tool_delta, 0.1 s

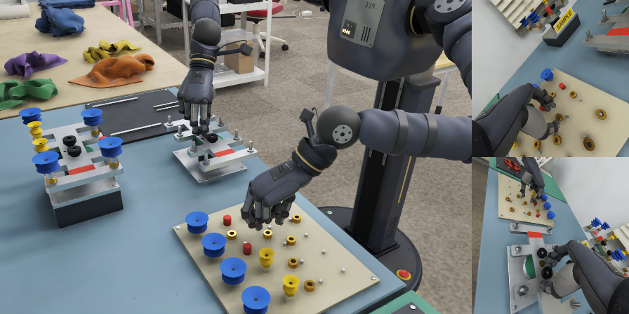R -74 462 902, 0 100 0, -19 0 -98, 36, tips 15 21 125, 23 72 125, 6 72 125, -10 40 66, -21 39 59. L 66 506 606, 0 100 0, 99 0 17, 26, tips 15 -26 124, 24 -67 125, 6 -67 125, -10 -40 66, -22 -39 60. Base. Camera 547, 0 52 85, 100 -1 0

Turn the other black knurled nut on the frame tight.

R501500502501500500491t500505500i500496500m500496500r500500500l500500500 L500500500500500500499t500500500i500500500m500500500l500500500 B500500500
